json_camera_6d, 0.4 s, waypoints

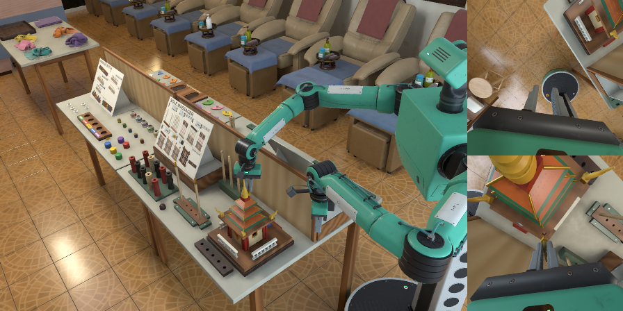R 64 143 1776, 6 82 57, -99 -3 15, 8. L 274 224 1340, 6 81 58, 21 -57 79, 26. Base. Camera 2166, -7 -82 -57
{"right": {"position": [0.064, 0.143, 1.776], "rotation": [-0.143, 0.576, -0.805, -0.988, -0.030, 0.154], "gripper": 0.008}, "left": {"position": [0.274, 0.224, 1.340], "rotation": [-0.976, -0.073, 0.207, 0.211, -0.575, 0.791], "gripper": 0.026}, "base": [0.000, 0.000, 0.000]}

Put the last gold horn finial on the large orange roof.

{"right": {"position": [0.065, 0.150, 1.781], "rotation": [-0.146, 0.577, -0.804, -0.987, -0.034, 0.155], "gripper": 0.000}, "left": {"position": [0.311, 0.236, 1.242], "rotation": [-0.970, -0.082, 0.229, 0.234, -0.571, 0.787], "gripper": 0.026}, "base": [0.000, 0.000, 0.000]}
